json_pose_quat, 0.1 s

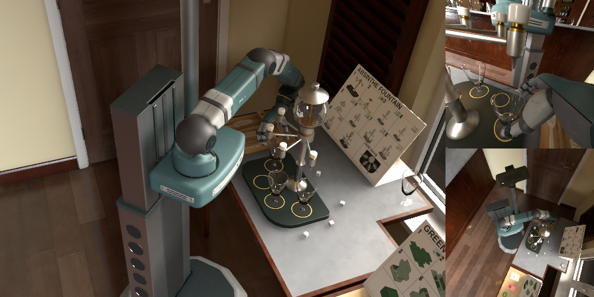R 152 439 135, 38 -37 -85, -67 -75 2, 80, tips 15 -1 125, 24 94 125, 6 94 125. Base. Camera 615 -964 1415, -32 66 -67, 88 47 4
{"arm": {"position": [0.152, 0.439, 0.135], "rotation": [0.110, 0.899, -0.340, 0.254], "gripper": 0.080, "thumb": [0.015, -0.001, 0.125], "index": [0.024, 0.094, 0.125], "middle": [0.006, 0.094, 0.125]}, "base": [0.000, 0.000, 0.000]}

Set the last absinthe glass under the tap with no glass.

{"arm": {"position": [0.142, 0.454, 0.158], "rotation": [0.102, 0.900, -0.333, 0.261], "thumb": [0.015, -0.001, 0.124], "middle": [0.006, 0.095, 0.125]}}
